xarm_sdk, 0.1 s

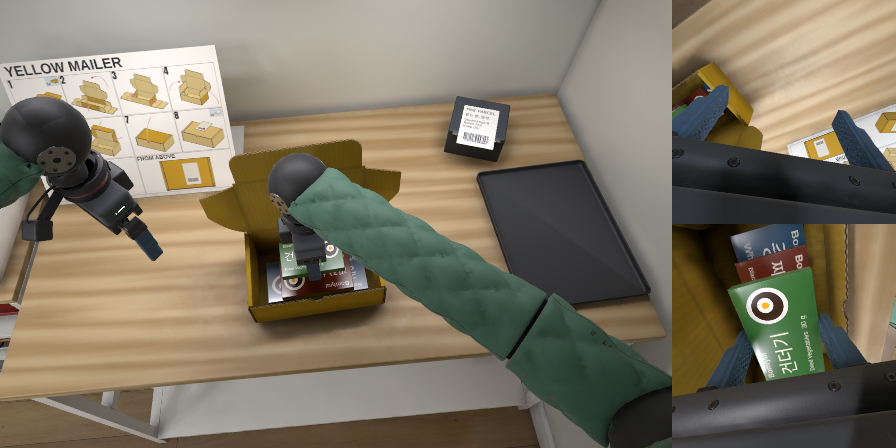R 690 -357 105, 0 0 -100, -100 8 0, 67. L 723 -90 243, 0 0 -100, 75 66 0, 110. Base. Camera 298 -343 832, 52 -8 -85, -22 -97 -4
right.set_servo_cartesian([690.5, -356.6, 105.4, -179.9, 0.2, -94.6])
right.set_gripper_position(521)
left.set_servo_cartesian([723.4, -90.3, 243.1, -179.8, 0.0, 131.1])
left.set_gripper_position(847)
base.move(0.0, 0.0, 0.0)

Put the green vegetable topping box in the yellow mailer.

right.set_servo_cartesian([691.4, -356.4, 105.6, -180.0, 0.2, -94.6])
right.set_gripper_position(460)
left.set_servo_cartesian([723.6, -90.0, 243.0, -179.7, 0.0, 131.1])
